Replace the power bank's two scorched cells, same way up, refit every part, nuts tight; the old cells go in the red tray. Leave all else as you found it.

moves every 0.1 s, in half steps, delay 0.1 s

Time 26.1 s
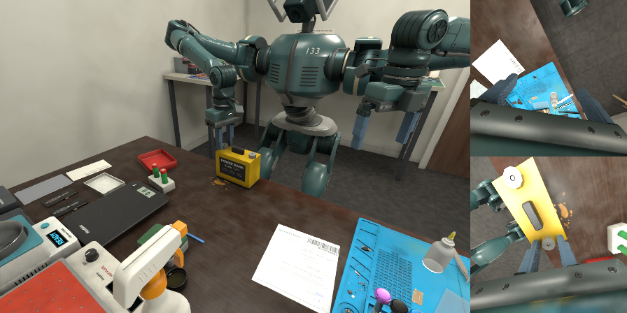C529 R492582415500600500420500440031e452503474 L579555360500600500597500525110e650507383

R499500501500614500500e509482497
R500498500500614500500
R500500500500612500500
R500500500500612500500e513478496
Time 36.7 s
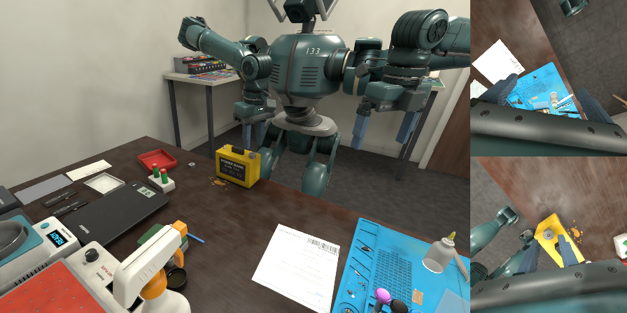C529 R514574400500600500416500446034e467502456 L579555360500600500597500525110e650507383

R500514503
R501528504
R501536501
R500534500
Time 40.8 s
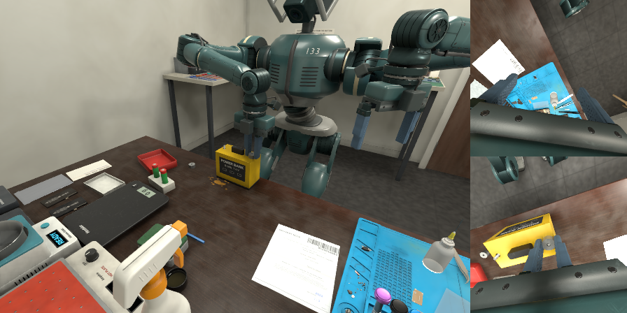C529 R514583400501600500583499445021e464514455 L579555360500600500597500525110e650507383

R500500497500386500500
R501500499499388501500
R501500499499404501500
R500500497500424500510
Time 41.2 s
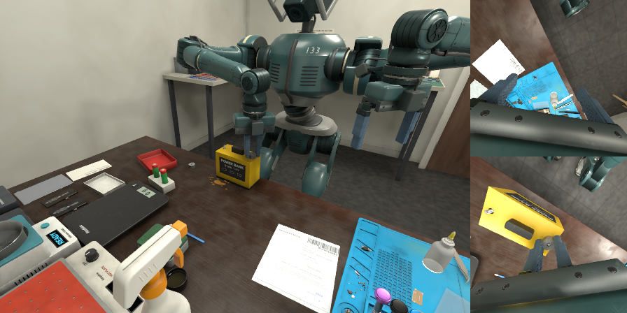C529 R513583400500600500595500531021e463516455 L579555360500600500597500525110e650506383

R500500497500458500500
R501500499500486500500
hold
R500500500500504500500
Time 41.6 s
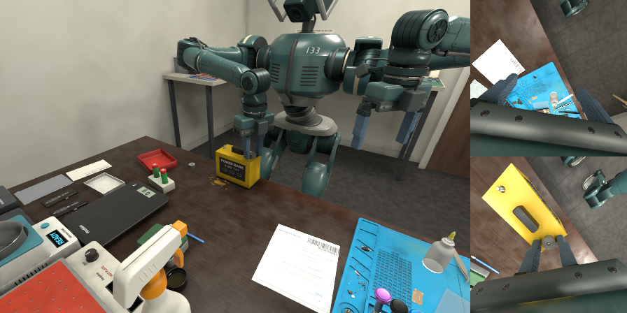C529 R514583400501600500587500549031e463517455 L579555360500600500597500525110e650506383

R500500500501528501500e503488500
R500500500501558501500
R500500500500584500500
R500500500499602501500
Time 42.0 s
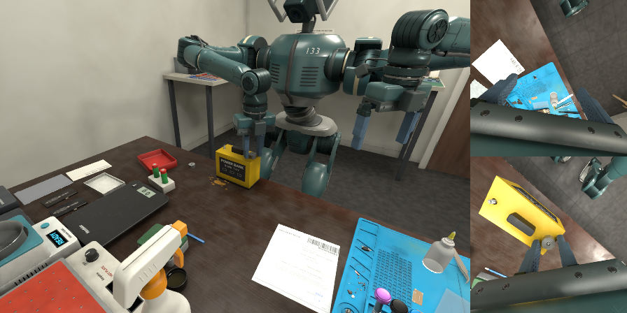C529 R514583400500600500598500521031e464515455 L579555360500600500597500525110e650507383

R499500501499612501500
R501500501500614500500
R500500500499614499500e503486500
R500500500500612500500
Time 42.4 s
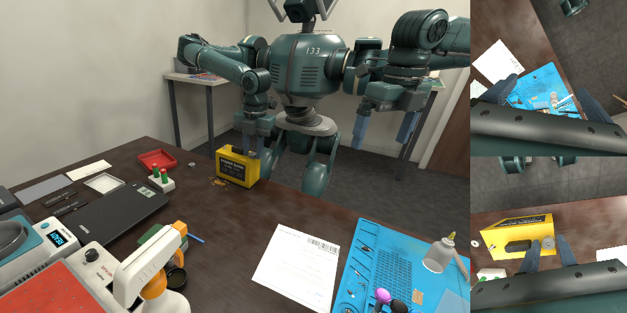C529 R514583400500600500582500443031e464514455 L579555360500600500597500525110e650507383

R500500500500614500500
R500500500500614500500
R500500500500614500500
R500500500500614500500e506482500
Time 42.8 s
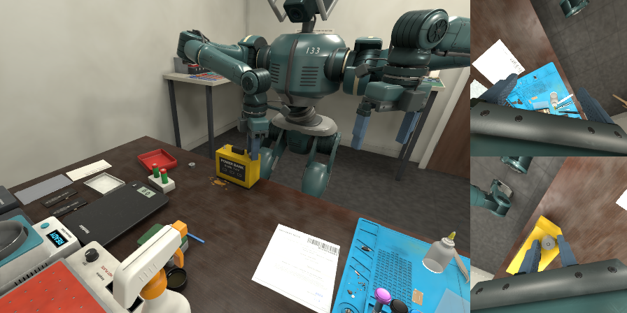C529 R514583400500600500512500401031e465511455 L579555360500600500597500525110e650507383

R500500500499612501500
R500500500499612501500
R500500500499614499500
R499500501500614500500
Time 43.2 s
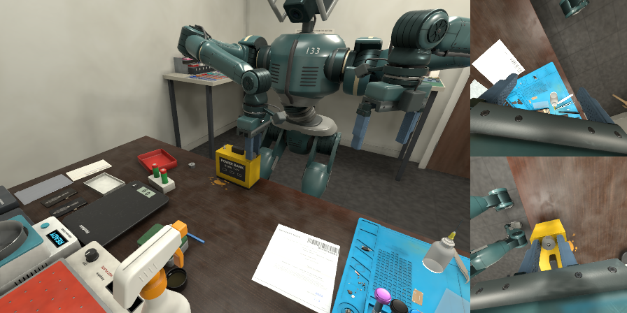C529 R514583400500600500434500425031e466508455 L579555360500600500597500525110e650507383

R500500500500612500500e508480500
R501500499500612500500
R500500500500612500500
R499500501500612500500
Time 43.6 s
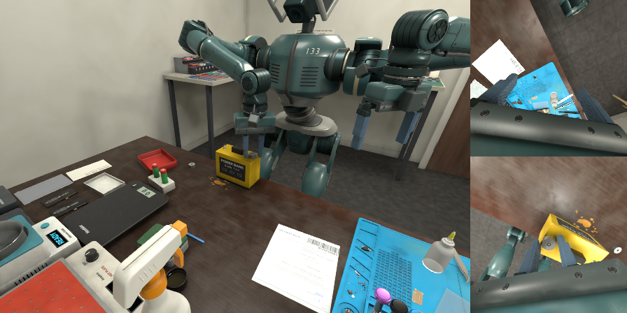C529 R514583400500600500400500500031e467504455 L579555360500600500597500525110e650507383

R499500501500614500500
R500500500500612500500e516472499
R500498500500612500500
R500500500500612500500
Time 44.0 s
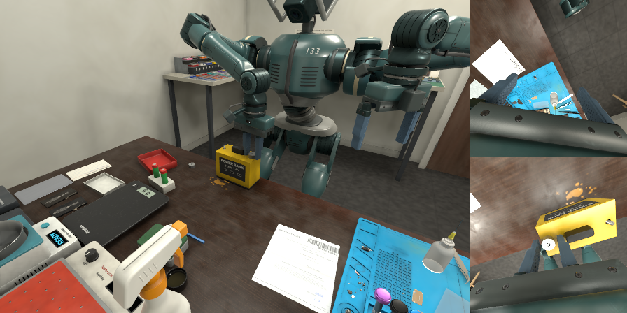C529 R514583400500600500433500574031e470500455 L579555360500600500597500525110e650507383

R500500500500614500500
R500500500501612501500
R500500500501596501500
R500500500500572500500
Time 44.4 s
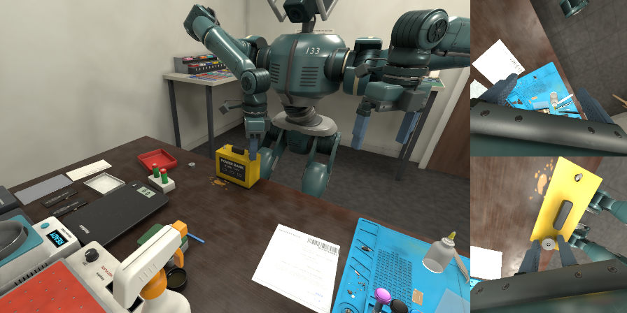C529 R514583400500600500509500600031e473495455 L579555360500600500597500525110e650507383

R500500500500540500500
R500500500500514500500
hold
hold
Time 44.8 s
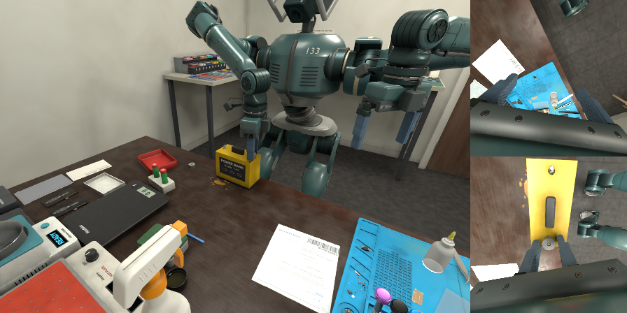C529 R514583400500600500534500594031e475493454 L579555360500600500597500525110e650507383

R500500500500500500479
hold
hold
hold
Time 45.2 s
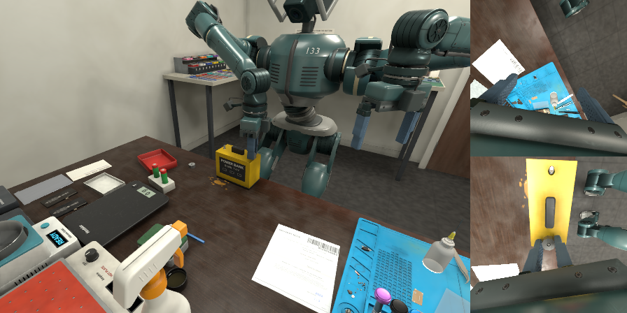C529 R514583400500600500534500594022e475493455 L579555360500600500597500525110e650507383

R500500500500494500500
R500500500500472500500
R500500500500444500500
R500500500500418500500
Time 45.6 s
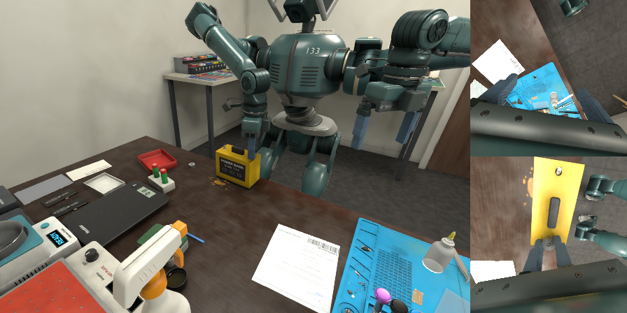C529 R514583400500600500520500598021e475493455 L579555360500600500597500525110e650507383

R500500500500400500500
R500500500500392500500
R500500500500390500500
R500500500500388500500
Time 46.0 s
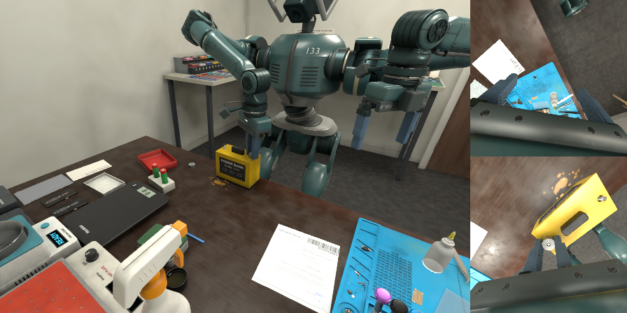C529 R514583400500600500449500586021e471498455 L579555360500600500597500525110e650507383

R500500500501390499500
R500500500501388499500
R500500500500390500500e493512501
R500500500500388500500
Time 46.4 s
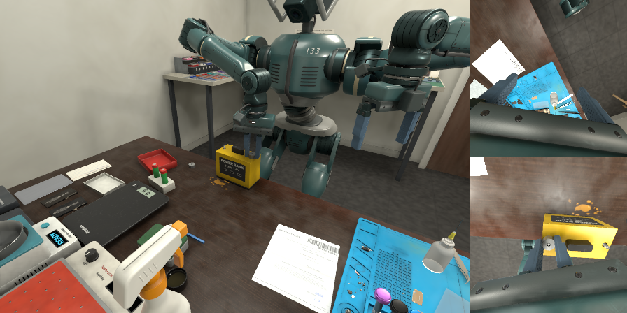C529 R514583400500600500402500520021e468503455 L579555360500600500597500525110e650507383

R500500500500388500500
R500500500500388500500
R500500500500390500500
R499500501500390500500
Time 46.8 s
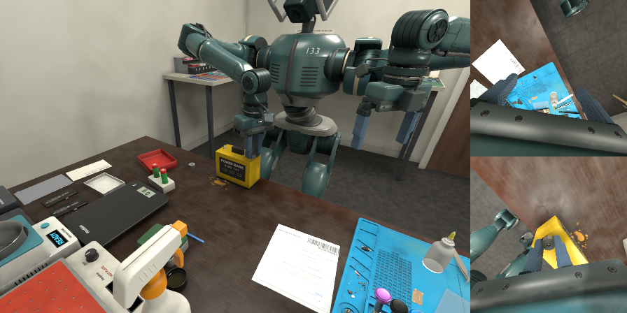C529 R514583400500600500419500441021e466507455 L579555360500600500597500525110e650507383

R499500501500390500500
R500500500500388500500e497508500
R500500500500390500500
R499500499501390501500
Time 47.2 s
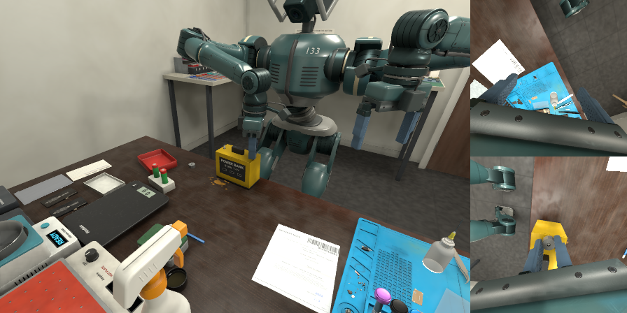C529 R514583400500600499488499401021e465510455 L579555360500600500597500525110e650507383

R499500499501388501500
R499500499500390500500
R500500500500390500500
R500500500500388500500
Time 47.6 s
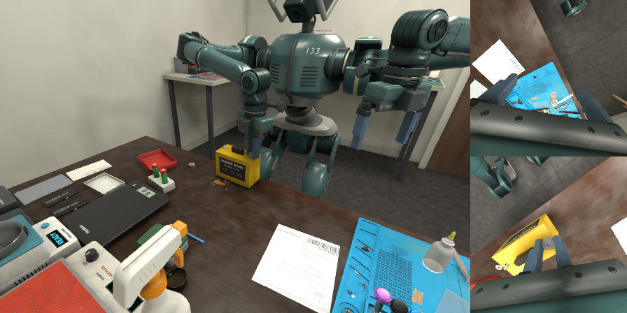C529 R514582400500600500565500424021e464513455 L579555360500600500597500525110e650507383

R499500499501388501500e501504499
R500500497501390501500
R500500497500394500500
R501500499500406500500
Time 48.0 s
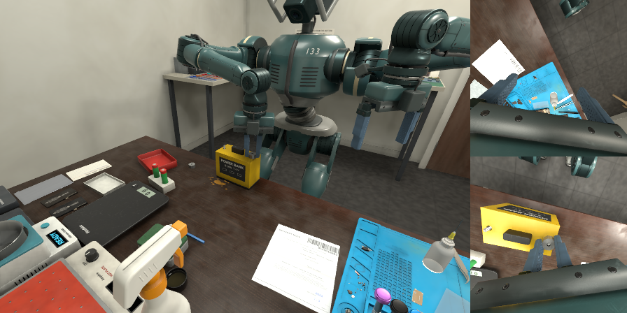C529 R514582400500600500600500496021e464515455 L579555360500600500597500525110e650507383

R501500499500428500510
R501500499500458500500
hold
hold
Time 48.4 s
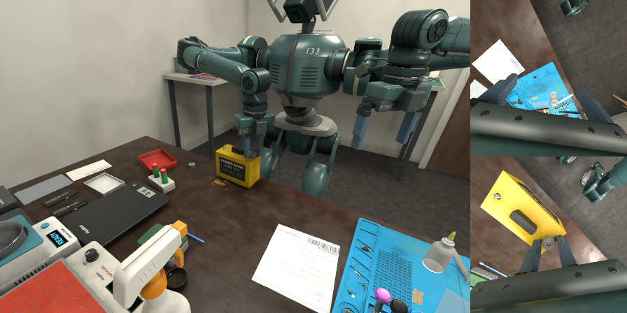C529 R514582400500600500592500539031e463516455 L579555360500600500597500525110e650507383

R500500500500506500500
R500500500500528500500
R500500500500556500500
R500500500500584500500e503486500
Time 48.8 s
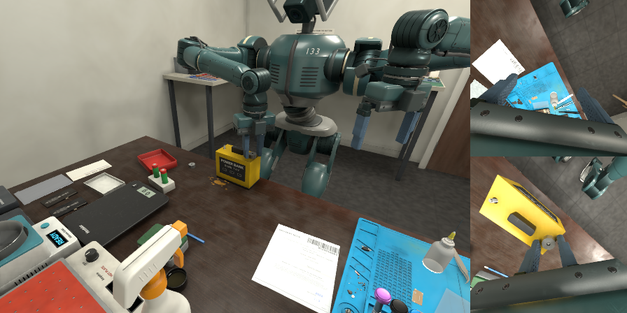C529 R514582400500600500597500525031e463516455 L579555360500600500597500525110e650507383

R500500500500604500500
R500500500500612500500
R500500500500614500500
R500500500500614500500
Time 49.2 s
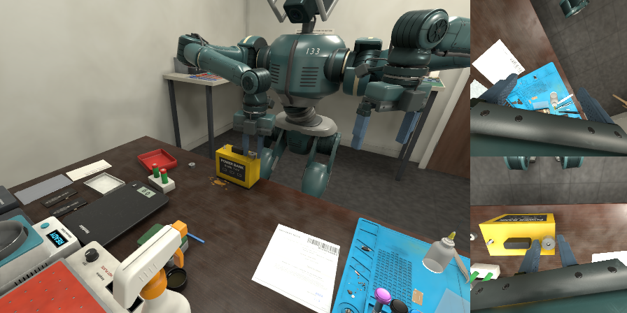C529 R514582400500600500582500442031e464514455 L579555360500600500597500525110e650507383

R500500500500614500500
R500500500500612500500e503486500
R500500500499612501500
R500500500499614501500
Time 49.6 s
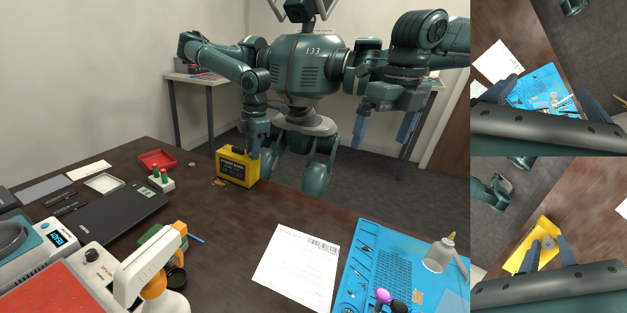C529 R514582400500600500522500402031e465512455 L579555360500600500597500525110e650507383

R500500500499614499500
R500500500499612499500e504482502
R499500501500612500500
R500498500500614500500
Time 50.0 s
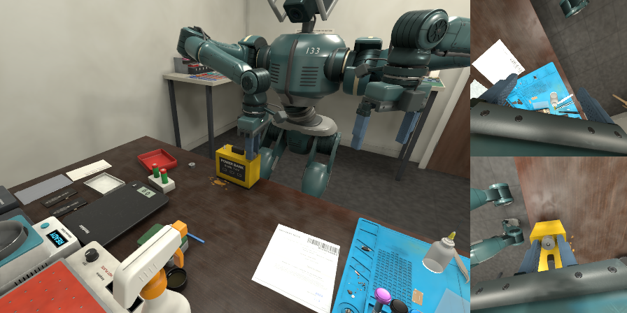C529 R514583400500600500442500419031e465509455 L579555360500600500597500525110e650507383

R500500500500614500500
R500500500500614500500
R500500500500612500500e510478499
R500500500500612500500
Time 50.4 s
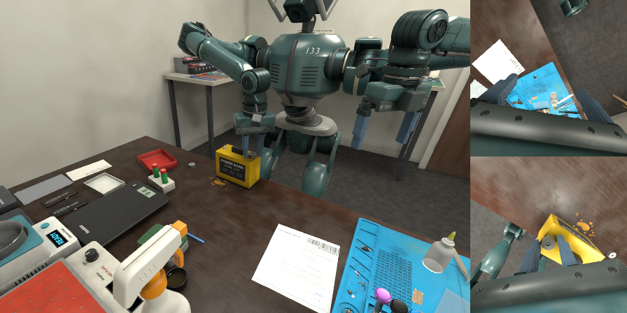C529 R513582400500600500400500490031e467506455 L579555360500600500597500525110e650507383

R500500500500612500500
R500500500500614500500
R500500500500614500500
R500500500500612500500e516476499
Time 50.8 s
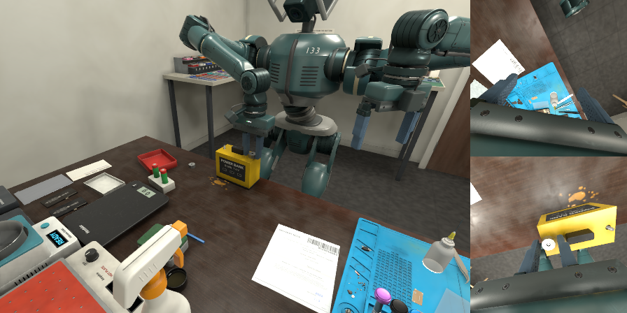C529 R514582400500600500426500568031e469501455 L579555360500600500597500525110e650506383

R500500500500612500500
R500498500500612500500
R500500500500610500500
R500500500500594500500
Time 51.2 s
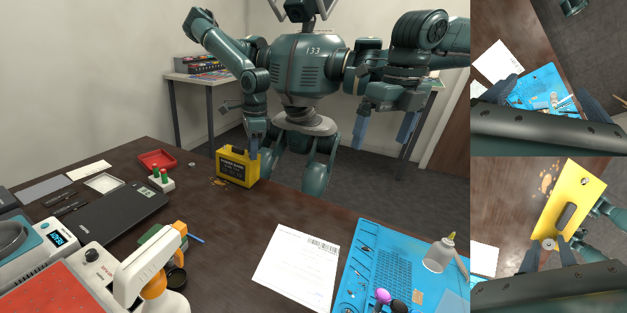C529 R514582400500600500501500600031e472496455 L579555360500600500597500525110e650507383

R500500500501572501500
R499500501500542500500
R500500500500514500500
hold
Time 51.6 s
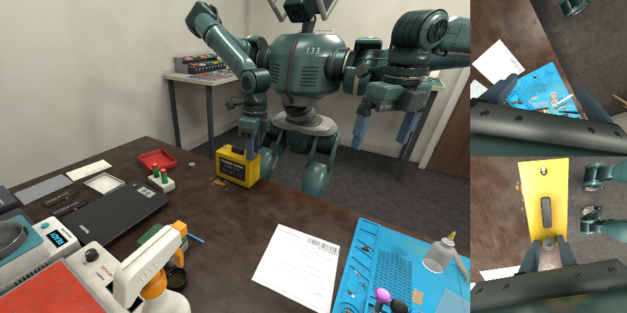C529 R513582400500600500545500589031e475493455 L579555360500600500597500525110e650507383

hold
R500500500500500500479
hold
hold
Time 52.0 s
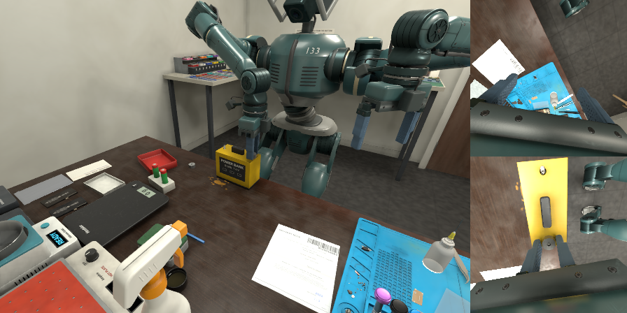C529 R514582400500600500545500590023e475493455 L579555360500600500597500525110e650507383

hold
R500500500500494500500
R500500500500472500500
R500500500500444500500
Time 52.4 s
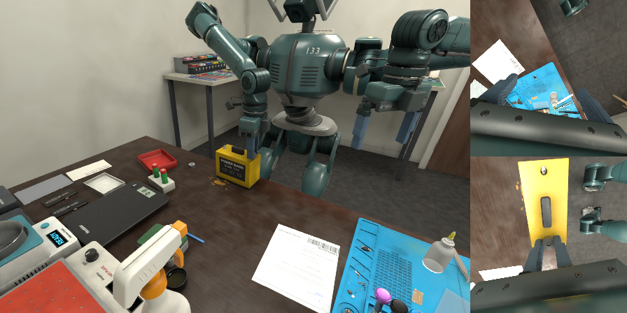C529 R514582400500600500541500591021e475493455 L579555360500600500597500525110e650507383

R500500500500416500500
R500500500500396500500
R500500500500388500500
R500500500500386500500e487518501
